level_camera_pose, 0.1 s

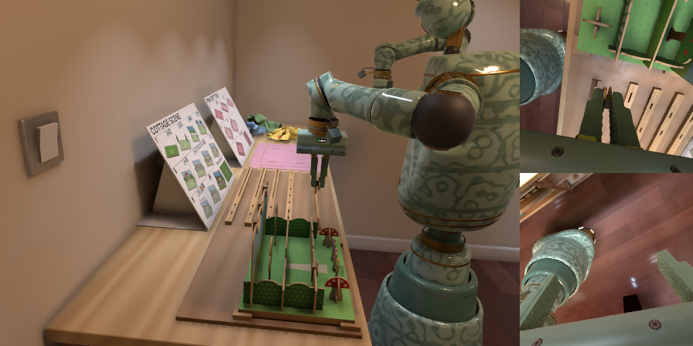R 486 229 1525, 1 100 0, 39 0 92, 110. L 149 303 843, 1 100 1, -99 0 10, 9. Base. Camera 461, 1 32 95, 100 -3 0
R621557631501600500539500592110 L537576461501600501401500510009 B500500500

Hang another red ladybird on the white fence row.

L535575448501600500401501510000
